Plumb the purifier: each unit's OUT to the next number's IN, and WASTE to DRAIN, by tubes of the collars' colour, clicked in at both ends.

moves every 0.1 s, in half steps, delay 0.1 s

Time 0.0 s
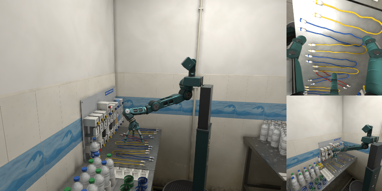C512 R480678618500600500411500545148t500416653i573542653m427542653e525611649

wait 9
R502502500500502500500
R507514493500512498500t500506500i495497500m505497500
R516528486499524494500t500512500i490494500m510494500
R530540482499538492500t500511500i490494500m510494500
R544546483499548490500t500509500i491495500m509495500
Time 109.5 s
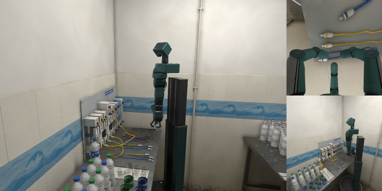C512 R538702747484595528424470558030t500477636i521512637m480512636e537643677

R514530518494514497500
hold
hold
hold
hold
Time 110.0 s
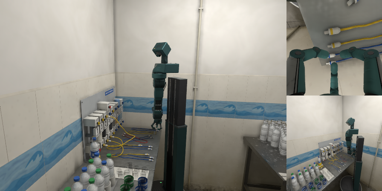C512 R541707750488596526430474566030t500477636i521512637m480512636e537643681

hold
R500504506
hold
hold
hold
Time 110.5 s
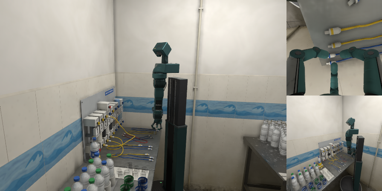C512 R541707750488596526429474566030t500477636i521512637m480512636e537643681

hold
R497510500493500493500
R490522502485500484500
R485528502481500480500
R483528504482500481500
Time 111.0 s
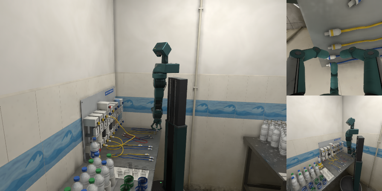C512 R540710750495598519428483567030t500477636i521512637m480512636e535641687

R483528504482500481500
R485528502482500481500
R492528500482502481500
R500530500484502482500
R504524501488502486500
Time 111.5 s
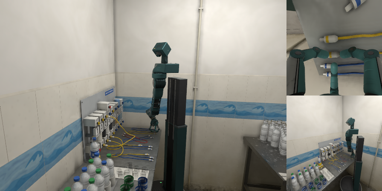C512 R537717750512599503428506569030t500477636i521512637m480512636e529634702

R506516500491502492500
R503508500
R500504500499500499500
R501502499m500500501
hold
